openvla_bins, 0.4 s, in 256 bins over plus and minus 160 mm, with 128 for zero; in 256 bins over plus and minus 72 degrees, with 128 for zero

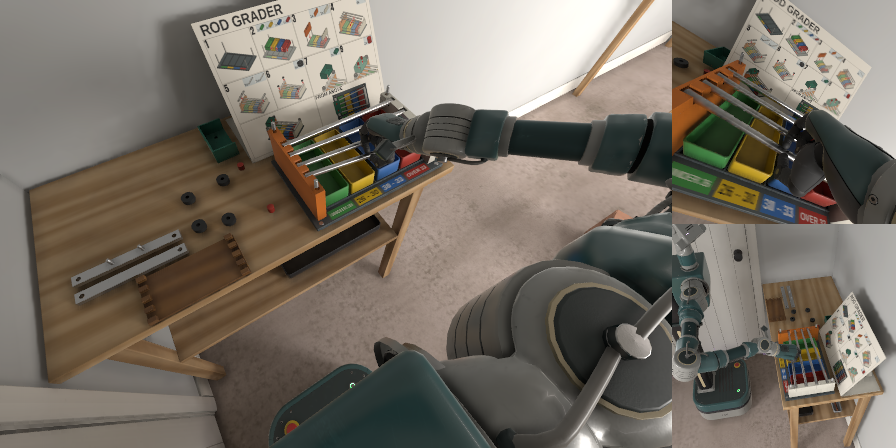R 73 -151 657, -22 39 90, -45 -85 26, 1, tips 17 34 106, 19 56 108, 7 45 63, -10 43 56, -22 42 51. Base. Head -32 59. Camera 562, 0 -52 -85

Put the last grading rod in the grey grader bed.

128 128 128 128 128 128 13 129 123 130 128 132 130 128 128 128 128 128 128 128 128 128 128 128 128 128 128
